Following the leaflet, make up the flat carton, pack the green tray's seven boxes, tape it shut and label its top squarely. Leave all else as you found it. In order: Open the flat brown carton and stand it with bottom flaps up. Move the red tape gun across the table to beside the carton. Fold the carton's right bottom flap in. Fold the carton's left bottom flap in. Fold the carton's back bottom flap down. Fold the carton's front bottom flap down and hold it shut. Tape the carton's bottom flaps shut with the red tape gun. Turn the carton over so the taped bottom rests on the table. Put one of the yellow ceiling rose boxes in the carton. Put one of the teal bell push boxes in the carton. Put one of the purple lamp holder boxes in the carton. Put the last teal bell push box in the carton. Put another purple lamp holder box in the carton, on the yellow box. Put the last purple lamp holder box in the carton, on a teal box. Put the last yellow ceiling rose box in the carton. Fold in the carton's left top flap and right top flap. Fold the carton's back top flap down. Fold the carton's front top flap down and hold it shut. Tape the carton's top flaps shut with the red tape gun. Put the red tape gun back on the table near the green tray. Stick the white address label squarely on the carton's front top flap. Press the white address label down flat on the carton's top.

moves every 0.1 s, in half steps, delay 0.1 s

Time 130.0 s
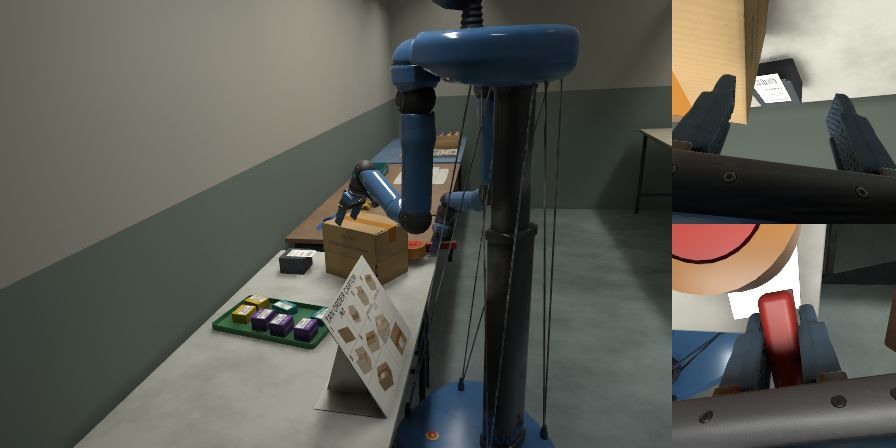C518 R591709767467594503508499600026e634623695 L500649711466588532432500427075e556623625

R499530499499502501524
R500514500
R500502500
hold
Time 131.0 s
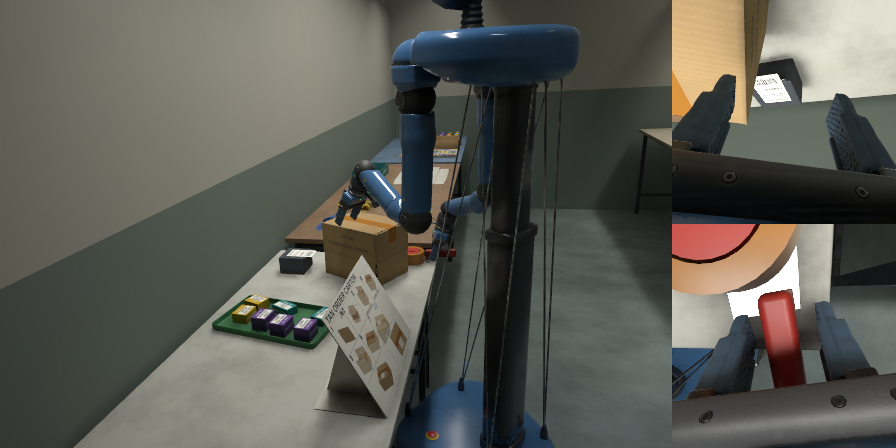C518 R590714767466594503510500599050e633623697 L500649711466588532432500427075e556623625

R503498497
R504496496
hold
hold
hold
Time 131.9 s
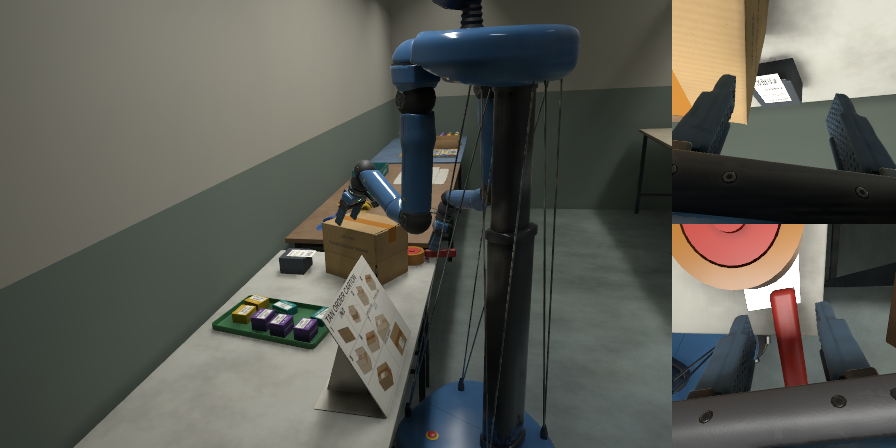C518 R590697766464593504505497600050e636623690 L500648711466588532432500427075e555623626

R473436507523460514540 L500484500
R468448510528452517540 L499484501
R465454510531450517533 L499484501
R466454509531452517500 L500482500
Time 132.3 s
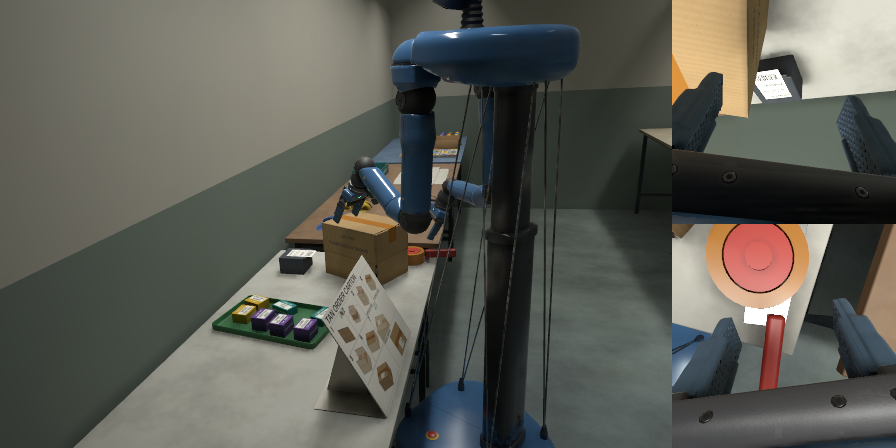C518 R583685768452587509473476593090e636623688 L500645711466588532432500427094e555623627

R466452506533452518500 L500482500
R466452506534452517500 L501482499501500501500
R467452504534452517500 L500482500
R467452504534452517500 L500482500
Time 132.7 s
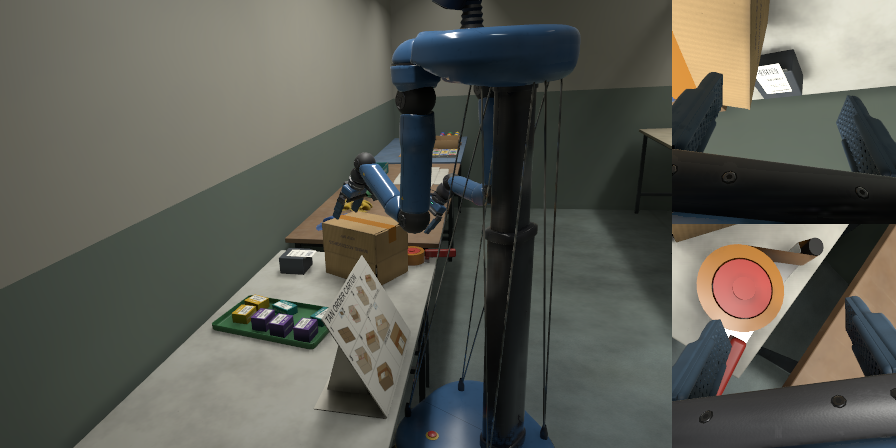C518 R576674769438578510447450569094e636623688 L500641711465588533432500427094e554623628

R467454504534454517500 L500482500
R467454504535454515500 L500484500
R469452503537454517500 L500484500
R467452502537454517500 L500482500501500501500
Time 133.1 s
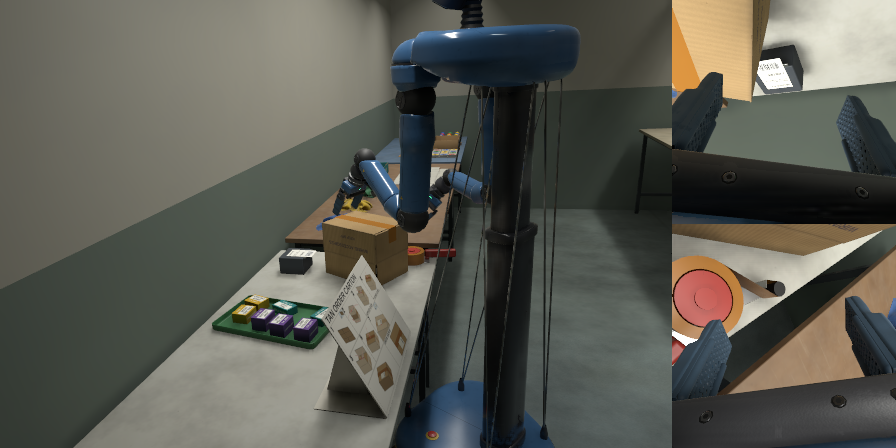C518 R569664770426567505437429531094e635623691 L500637711465588533432500427094e553623629

R469454500537454517500 L500482500
R470454499537456520500 L500482500
R472454497537456520500 L500484500
R470454499538456518500 L500484500
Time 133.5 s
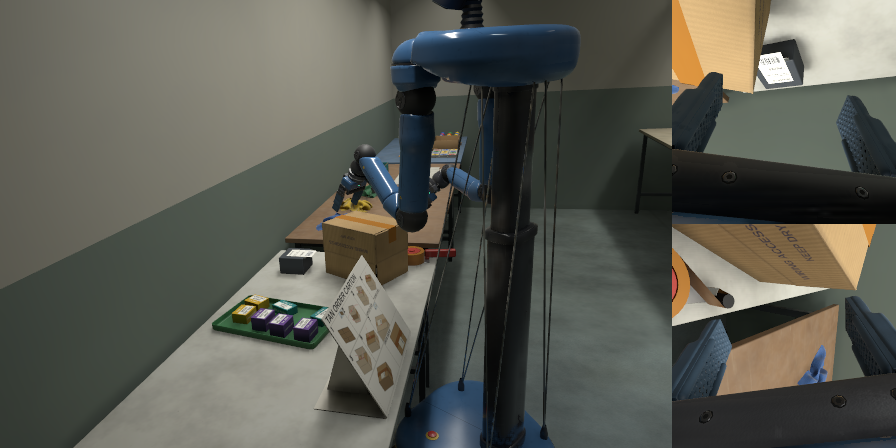C518 R562654770417556496444418488094e633623696 L500633711465587534432500427094e553623631

R472456497538458518500 L500482500
R472454497538458521500 L500482500
R473454496538458521500 L500484500501500501500
R475456497540458520500 L500484500
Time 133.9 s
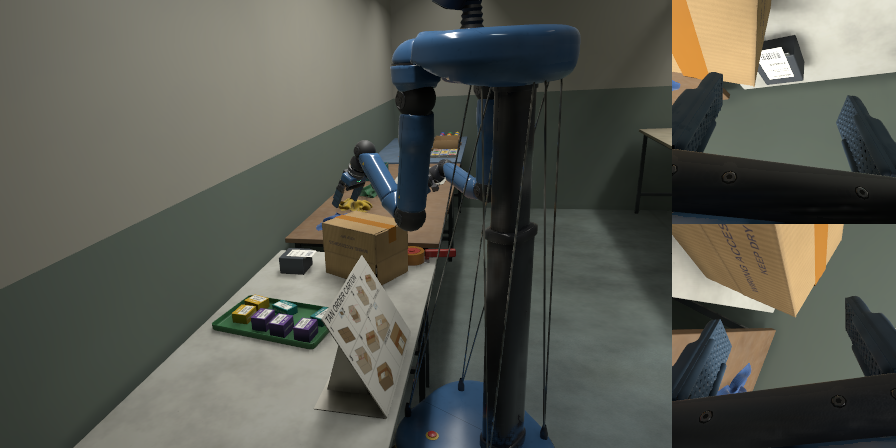C518 R556644770413547484467421449094e631623703 L500630711464587534432500427094e552623632

R476456496538458521500 L500482500
R476456496540458522500 L500482500
R477458494540460522500 L500484500
R477458494540460522500 L500484500501500501500
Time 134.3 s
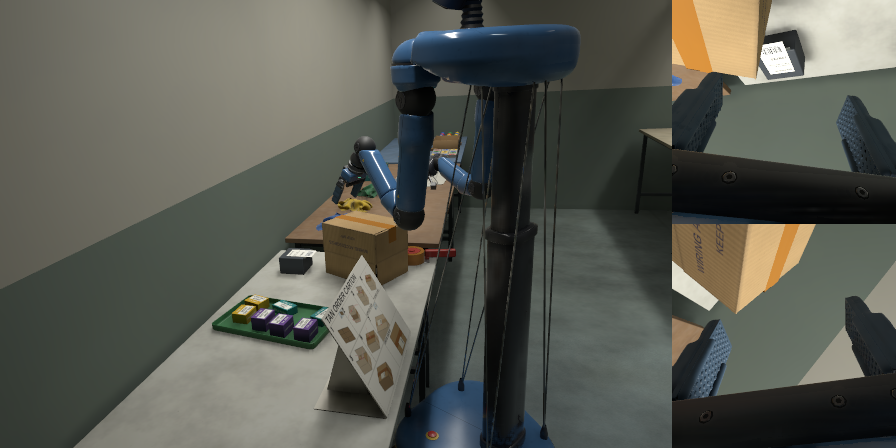C518 R551634769413539469500438421094e628623712 L500626711464587534432500427094e551623634

R477458494538460521500 L500484500
R477458494537460522500 L501484499
R480460494537462522500 L501484499
R482462496537464522500 L500484500
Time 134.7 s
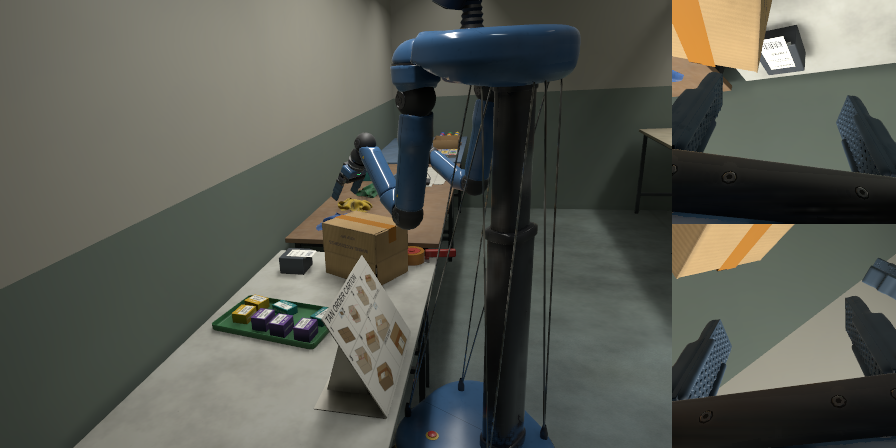C518 R546625768419536455534466412094e623621722 L500622711463586535432500427094e550622636

R482464496534464522500 L500486500
R484466496531466520500 L499486499501500501500
R484468496531468520500 L499486499
R484470496528470520500 L500488500
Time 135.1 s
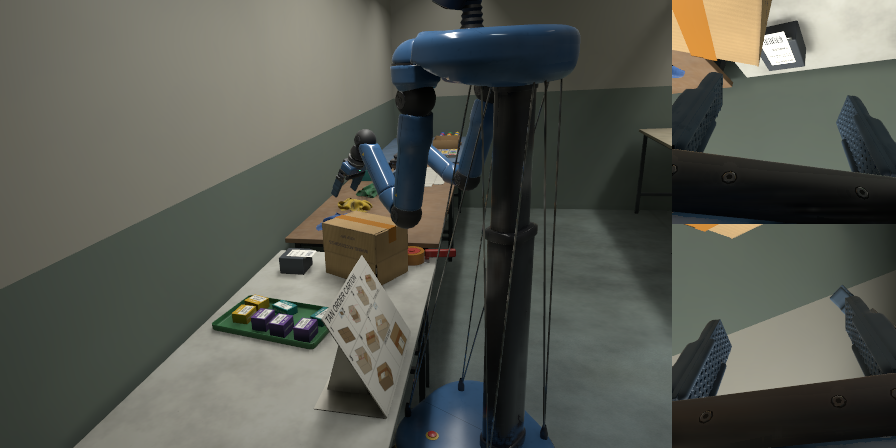C518 R542618767426537444559495420094e618617730 L500619711463586535432500427094e549622637

R491482497517482511500 L500492500
hold
hold
hold
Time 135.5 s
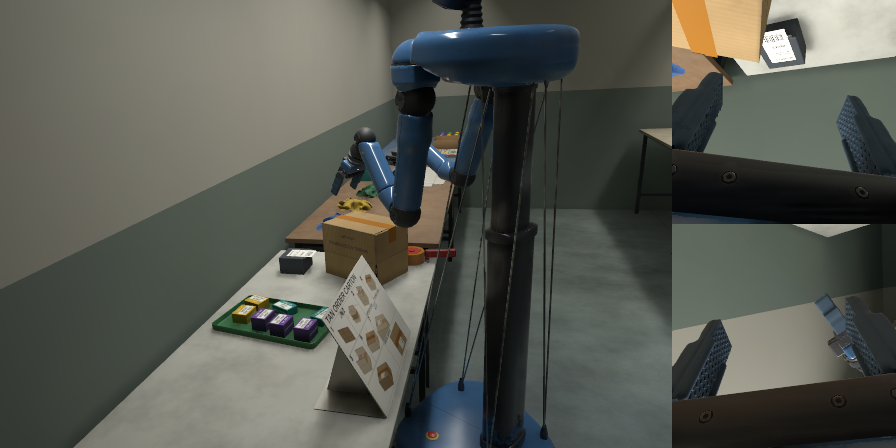C518 R541616766429538441566505425094e616616733 L500618711463586535432500427094e549622638

R500502500 L501504499
R500512500e500512500 L501514499e501514499
R500526500e499528501 L500526500e499528501
R500538500e500538500 L500538500e500540500
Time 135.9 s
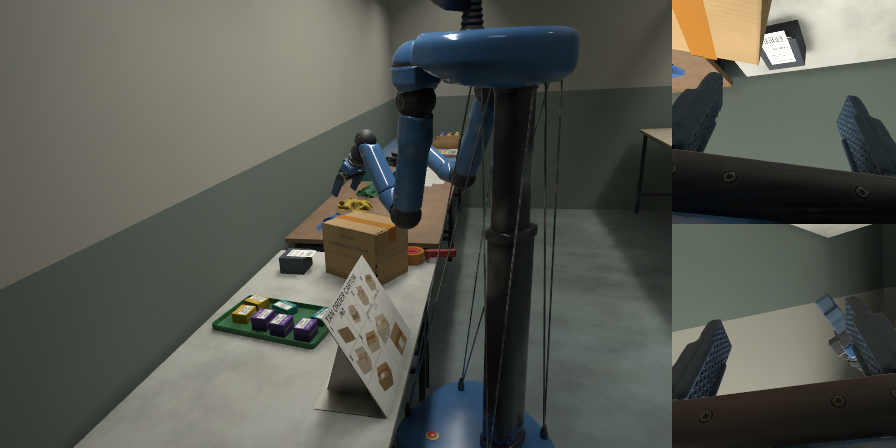C518 R541619766429538441565504425094e616619732 L500622711463586535432500427094e549625638

R500548500e501542499 L500548500e503542494
R500552500e501542499 L500552500e504544493
R500544500e500542500 L500544500e501542496
R500538500e499540501 L500538500e500540500
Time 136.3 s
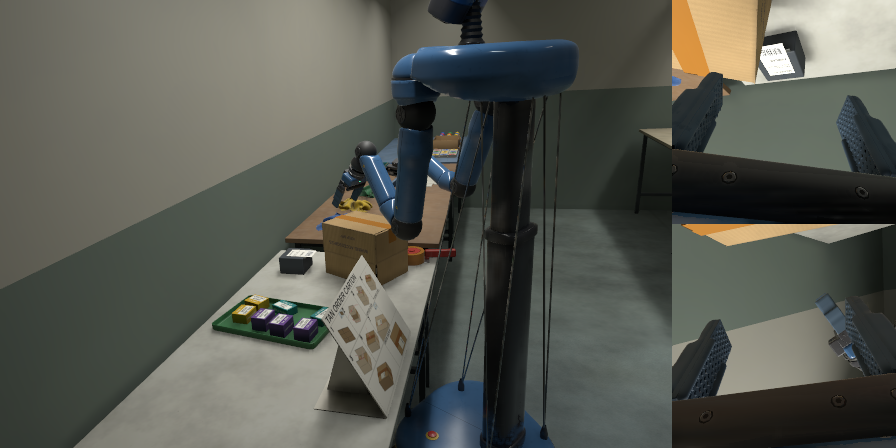C518 R541630767429538441565504425094e617628732 L500632711463586535432500427094e550634637

R500538500e499540501 L500538500e500540500
R500538500e500540500 L500538500e500540500
R500540500e500540500 L500540500e500540500
R500540500e500540500 L500540500e500540500
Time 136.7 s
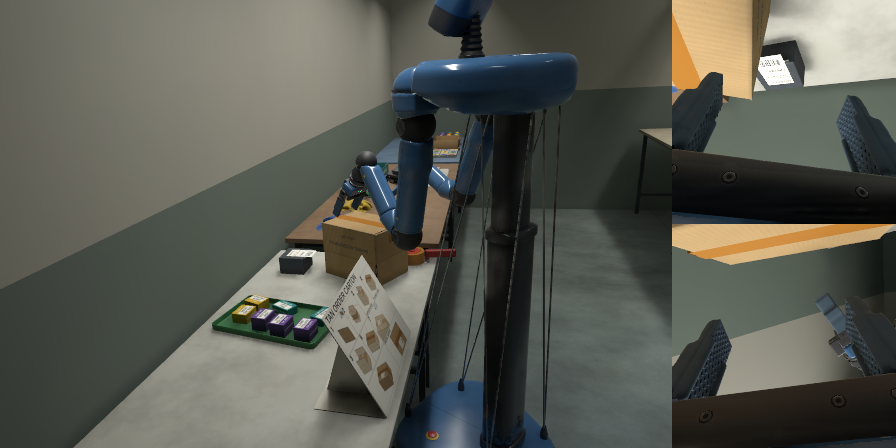C518 R541638767429538441565504424094e617637732 L500641711463586535432500427094e550643637

R501538499e500540500 L501538499e500540500
R501538499e500540500 L501538499e500540500
R500534500e499540501 L500534500e497540503
R500522500e499536504 L500522500e494536509
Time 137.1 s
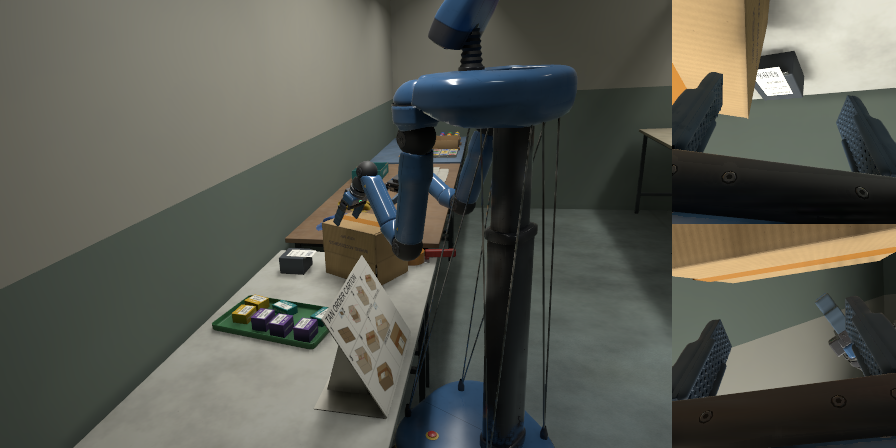C518 R541647766429538441565504424094e617646732 L500650711463586535432500427094e550652637

R500508500 L500508500e496520507
hold
hold
hold
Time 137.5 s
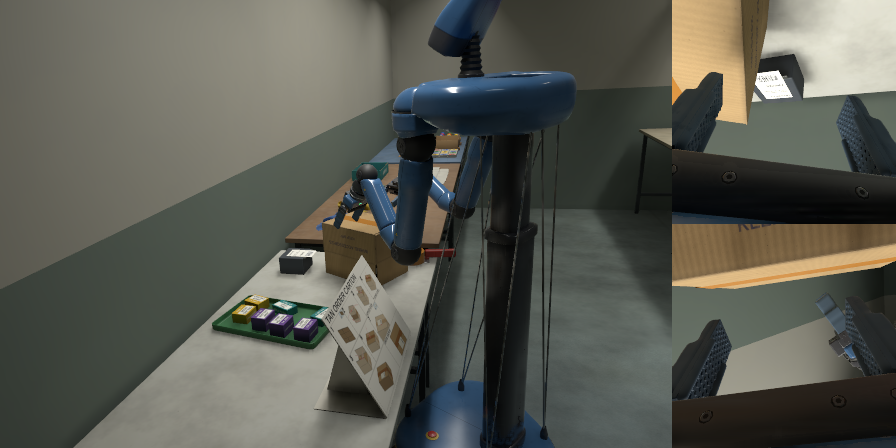C518 R541648767429538441565504424094e616648733 L500651711463586535432500427094e549654638

hold
R501516501500498500500 L486508500506524497500
R501532504 L475516500510548493500
R500538506501498499500 L469518497513554493500
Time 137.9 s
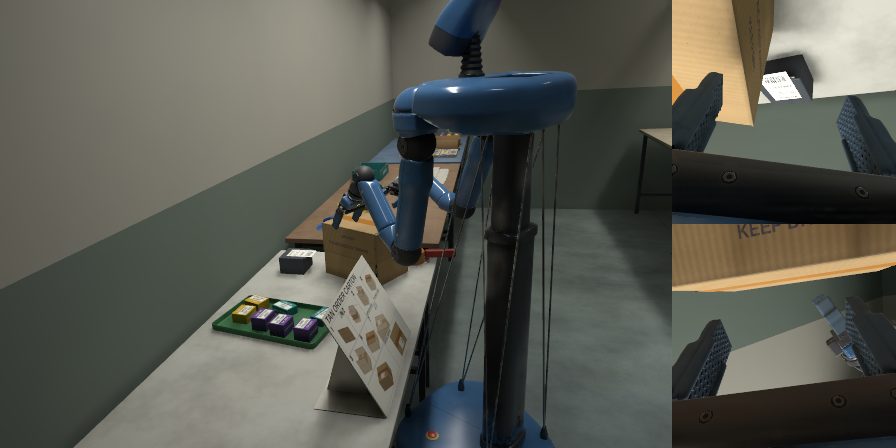C518 R541651767429538440566504425094e616649733 L497652711472585544420505440094e548655635

R500536506501496499500 L472518497516554496500
R501536504 L476520499517552497500
R503536503500498497500 L482522502518552496500
R503536503500496497500 L489524506520552497500
